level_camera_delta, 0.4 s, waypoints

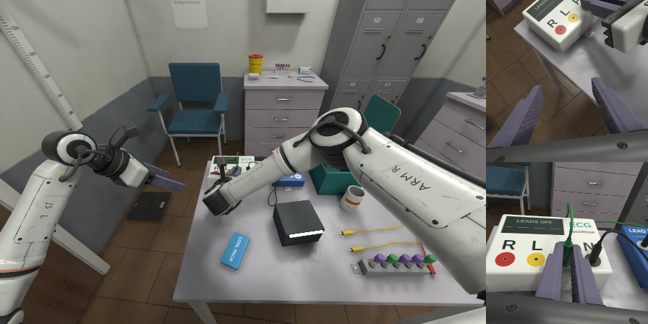R -25 471 507, 15 43 89, 99 0 -16, 12. L -221 400 383, 38 81 45, 77 0 -64, 70. Base. Camera 553, 0 65 76, 100 0 0

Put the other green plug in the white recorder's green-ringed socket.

R501521499495500501488 L500500501 B500500500
